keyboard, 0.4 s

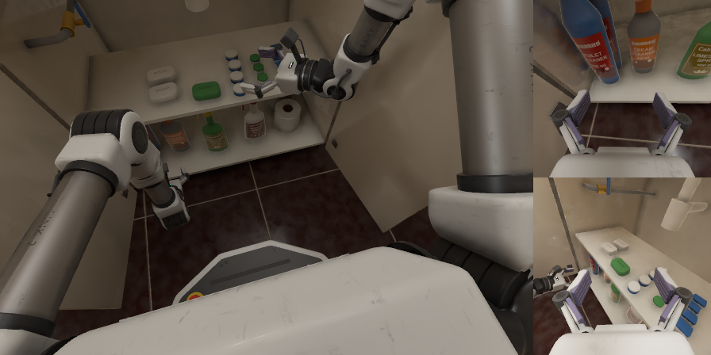R -37 438 509, -88 24 41, 38 -17 91, 96. L -337 770 403, -40 42 81, 92 23 33, 96. Camera 981, 0 89 45, 100 0 0

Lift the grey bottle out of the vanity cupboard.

L> d17 f7 w20 i5 e6 l9
